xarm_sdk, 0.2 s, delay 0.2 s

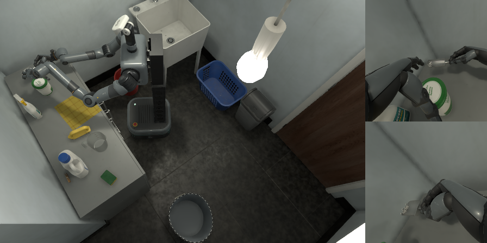R 821 -114 109, 58 79 -20, 79 -61 -7, 0, tips 17 37 123, 23 46 120, 6 57 124, -14 42 56. L 748 43 186, 7 -19 -98, -96 25 -12, 96, tips 17 30 111, 31 -123 111, 6 -126 112, -20 -124 109. Base. Camera -109 1092 1711, -10 -39 -92, -99 8 7
right.set_servo_cartesian([820.8, -114.3, 108.5, -161.6, -77.8, 34.6])
right.set_gripper_position(0)
right.move_thumb(17.1, 37.5, 122.7)
right.move_index(23.5, 45.9, 120.4)
right.move_middle(5.6, 56.7, 123.6)
right.move_ring(-13.5, 42.5, 56.5)
left.set_servo_cartesian([748.2, 42.7, 186.4, -173.1, -9.3, -105.6])
left.set_gripper_position(850)
left.move_thumb(16.8, 30.4, 111.0)
left.move_index(31.1, -123.5, 111.5)
left.move_middle(5.6, -125.7, 112.1)
left.move_ring(-19.8, -124.1, 109.5)
base.move(0.0, 0.0, 0.0)

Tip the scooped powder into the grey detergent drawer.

right.set_servo_cartesian([800.4, -129.7, 133.4, -159.3, -78.1, 35.1])
right.move_thumb(23.8, 77.5, 98.7)
right.move_index(22.6, 33.7, 113.4)
right.move_middle(5.6, 27.7, 102.5)
right.move_ring(-13.4, 42.1, 56.5)
left.set_servo_cartesian([707.6, 22.8, 247.2, -167.0, -4.8, -101.5])
left.move_thumb(16.8, 24.1, 116.1)
left.move_index(30.7, -117.6, 116.3)
left.move_middle(5.6, -119.1, 117.6)
left.move_ring(-18.5, -116.5, 115.9)
